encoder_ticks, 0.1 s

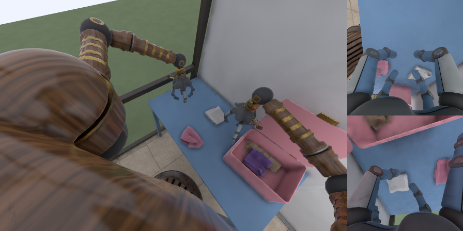R joints 35 60 -88 103 -118 94 138, 637 -53 968, 1 7 -100, -28 96 7, 46, tips 0 -33 179, 146 0 158, 0 32 179, -146 0 157. L joints 58 93 -119 100 100 -56 -100, 643 338 959, -4 -20 -98, 70 69 -17, 70, tips 0 45 179, 44 0 179, 0 -44 179, -44 0 179. Torso joints 461. Base. Head 35 58. Camera 94 42 1687, 43 30 -85, 57 -82 0
2450,2733,1049,3218,710,3118,3622,46,0,-33,179,146,0,158,0,32,179,-146,0,157,2707,3106,698,3180,3188,1416,914,70,0,45,179,44,0,179,0,-44,179,-44,0,179,461,0,0,2048,2447,2708

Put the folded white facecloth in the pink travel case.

2430,2715,1067,3186,686,3100,3694,46,0,-33,179,146,0,158,0,32,179,-146,0,157,2706,3107,698,3180,3188,1416,915,70,0,45,179,45,0,179,0,-45,179,-45,0,179,461,0,0,2048,2446,2708
